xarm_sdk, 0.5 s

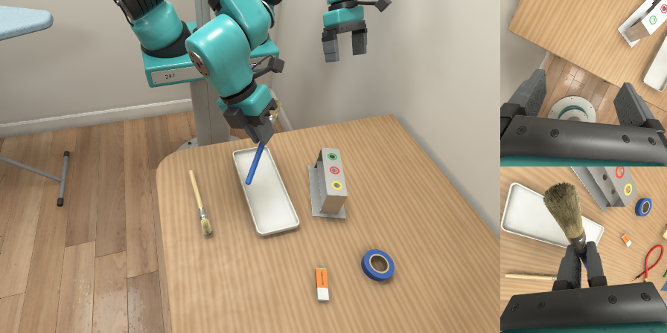R 663 -23 964, 26 40 -88, 73 52 46, 12. L 465 277 989, 54 7 -84, 26 -96 9, 94. Camera 1055 -198 1390, -58 23 -78, 31 95 5
right.set_servo_cartesian([662.8, -23.2, 963.7, 152.5, -9.1, 130.1])
right.set_gripper_position(106)
left.set_servo_cartesian([465.2, 276.8, 988.5, 173.7, -32.2, 18.8])
left.set_gripper_position(850)

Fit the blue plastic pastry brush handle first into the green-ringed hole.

right.set_servo_cartesian([664.6, 12.4, 979.9, 147.0, -25.8, 120.2])
right.set_gripper_position(1)
